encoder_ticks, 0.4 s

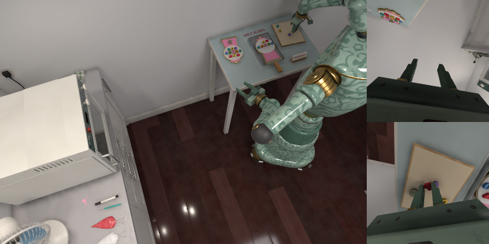R joints 45 62 -65 93 93 -87 59, 410 -387 53, 0 1 -100, 6 100 1, 18. L joints 34 74 -96 132 97 79 -85, 365 278 172, 97 -13 -19, 13 99 0, 52. Torso joints 454. Base. Camera 0 1020 1428, 34 -26 -91, -73 -68 -8
2561,2748,1303,3109,3107,1062,2719,18,2432,2889,954,3551,3149,2943,1080,52,454,0,0,2048

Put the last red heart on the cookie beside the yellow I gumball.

2640,2571,1277,3023,3103,961,2727,16,2432,2889,954,3551,3149,2942,1081,52,454,0,0,2048
